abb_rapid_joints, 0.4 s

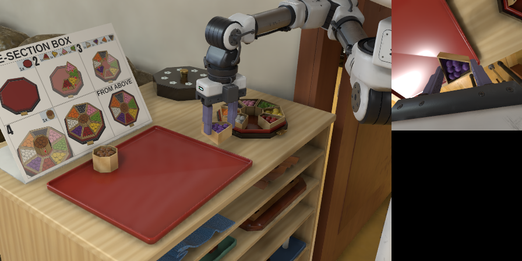R joints 51 104 -80 132 -74 87 98, 569 107 107, 0 1 -100, -26 -96 -1, 57. Torso joints 615. Base. Camera -80 922 630, 59 -66 -46, -74 -67 1
MoveAbsJ [50.6,103.5,-80.4,132.4,-73.8,87.4,98.0], vmax, fine, tool0;
g_MoveTo 56.9;
Set_torso [614.6];
Set_base [0.0,0.0,0.0];

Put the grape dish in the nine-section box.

MoveAbsJ [69.6,95.8,-78.2,130.9,-78.2,94.9,36.8], vmax, fine, tool0;
g_MoveTo 52.9;
Set_base [-0.3,0.1,0.0];
